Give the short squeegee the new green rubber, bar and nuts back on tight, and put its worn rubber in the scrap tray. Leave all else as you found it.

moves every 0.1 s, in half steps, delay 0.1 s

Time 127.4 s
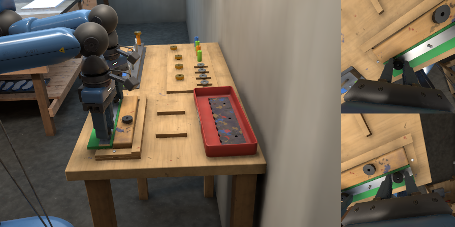C529 R448615434500600500482500402031e370552417 L448615479500600499434500425027e372564505

hold
R498498500500506500500 L500500500502506500500
R498498500500536500500 L500500500502536500500
R500498500500570500500 L500500500500570500500
R500498500500594500500 L500500500500594500500
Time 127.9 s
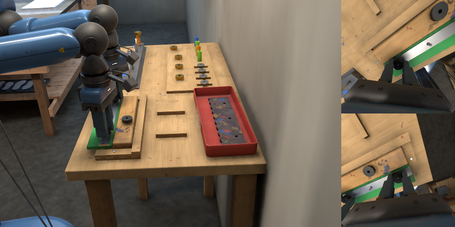C529 R448615434500600500470500405025e370552417 L447615479500600500425500433027e372564505

R500498500500608500500 L500500500500608500500
R500498500500614500500 L500500500500614500500
R500498500500614498500 L500500500500614498500
R500498500500614498500 L500500500500614498500
R500498500500614500500 L500500500500616500500
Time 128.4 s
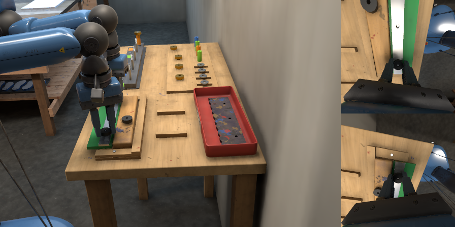C529 R448615434500600500403500475025e370552417 L447615479500600500404500528027e372564505

R500498500500616500500 L500500500500616500500
R500498500500616500500 L500500500500614500500
R500498500500614498500 L500500500500614500500
R500498500500614498500 L500500500500614500500
R500498500500614500500 L500500500500614500500
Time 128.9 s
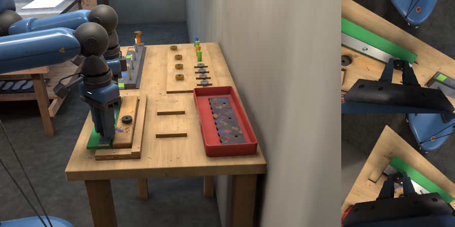C529 R448615434500600500434500575025e370552417 L447615479500600500482500598027e372564505

R500498500500614500500 L500500500500616500500
R500498500500616500500 L500500500500616500500
R500498500500616500500 L500500500500614500500
R500498500500614500500 L500500500500614500500
R500498500500614500500 L500500500500614500500
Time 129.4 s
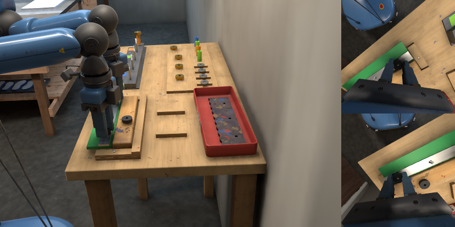C529 R448615434500600500538500593025e370552417 L447615479500600500580500561027e372564505

R500498500500614500500 L500500500500614500500
R500498500500614500500 L500500500500616500500
R500498500500614500500 L498498500500616500500
R500498500500616500500 L498498500500614500500
R500498500500616500500 L500498500500614500500
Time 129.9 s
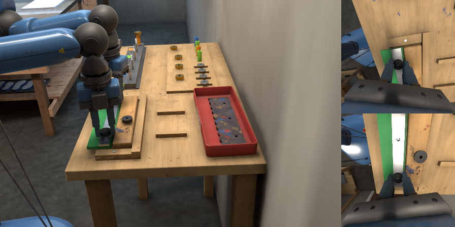C529 R448615434500600500600500509025e370552417 L447615479500600500590500456027e372564505

R500498500500612500500 L500498500500612500500
R500498500500602500500 L500498500500602498500
R500498500500584500510 L498498500500584498510
R498496500500548500500 L498498500500550500508
R498496500500516500500
